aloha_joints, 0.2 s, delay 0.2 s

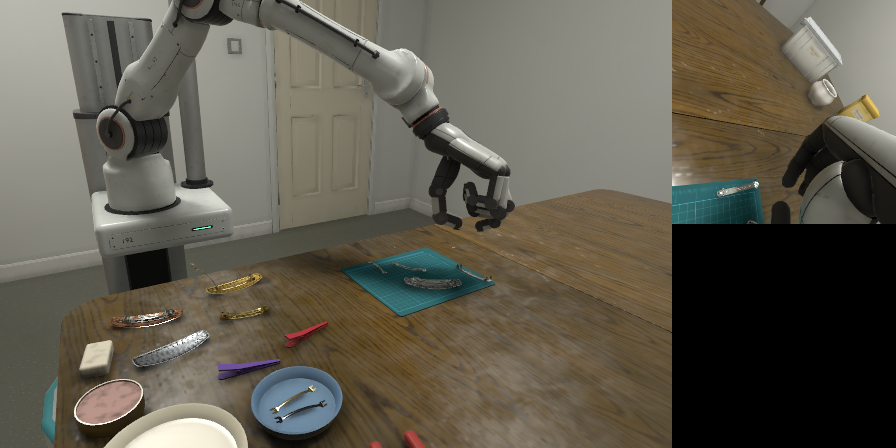R joints -39 34 81 -12 29 -18, 654 475 100, 16 -12 -98, 65 76 1, 9, tips 24 45 155, 25 89 157, 9 62 106, -14 57 94, -30 55 85. Torso joints 394. Camera 1123 -87 368, -80 48 -35, 51 86 2
[-0.678, 0.601, 1.422, -0.216, 0.501, -0.314, 0.06, 0.024, 0.045, 0.155, 0.025, 0.089, 0.157, 0.009, 0.062, 0.106, -0.014, 0.057, 0.094, -0.030, 0.055, 0.085, 0.394]

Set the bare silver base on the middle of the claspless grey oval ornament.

[-0.579, 0.771, 1.185, 0.275, 0.740, -1.012, 0.06, 0.024, 0.045, 0.155, 0.024, 0.089, 0.157, 0.009, 0.062, 0.106, -0.014, 0.057, 0.093, -0.030, 0.055, 0.084, 0.394]
